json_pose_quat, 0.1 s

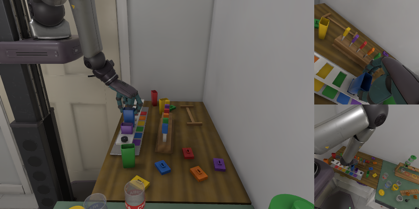R 357 -108 129, 0 0 -100, 99 -11 0, 41, tips 15 19 125, 24 75 126, 6 75 125, -10 43 56, -22 42 51. Camera 438 -843 493, 4 91 -42, 100 -4 1
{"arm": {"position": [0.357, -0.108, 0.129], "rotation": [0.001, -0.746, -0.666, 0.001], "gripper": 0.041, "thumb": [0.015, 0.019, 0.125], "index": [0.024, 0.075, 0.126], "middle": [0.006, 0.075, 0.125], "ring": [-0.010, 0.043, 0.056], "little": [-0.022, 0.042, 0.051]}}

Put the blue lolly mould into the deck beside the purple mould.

{"arm": {"position": [0.357, -0.108, 0.126], "gripper": 0.026, "thumb": [0.017, 0.034, 0.122], "index": [0.023, 0.067, 0.124], "middle": [0.006, 0.069, 0.124], "ring": [-0.010, 0.044, 0.055], "little": [-0.021, 0.042, 0.051]}}
